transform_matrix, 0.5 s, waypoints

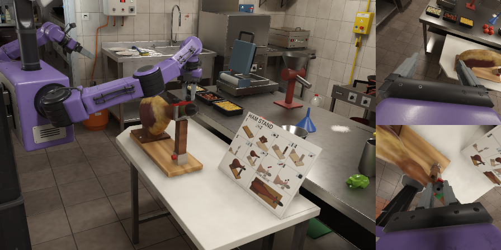R 620 -195 347, 1 0 -100, 62 -78 0, 26. L 425 441 435, 82 -1 -58, -1 -100 0, 94. Base. Camera -222 -1270 774, 57 73 -38, 80 -60 4
right matrix: 0.783 0.622 0.007 0.620 0.622 -0.783 0.003 -0.195 0.008 0.002 -1.000 0.347; gripper: 0.026
left matrix: 0.578 -0.009 0.816 0.425 -0.002 -1.000 -0.009 0.441 0.816 0.003 -0.578 0.435; gripper: 0.094
base: 0.000 0.000 0.000

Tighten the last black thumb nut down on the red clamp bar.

right matrix: 0.813 -0.582 0.008 0.620 -0.582 -0.813 0.008 -0.192 0.002 -0.011 -1.000 0.345; gripper: 0.000
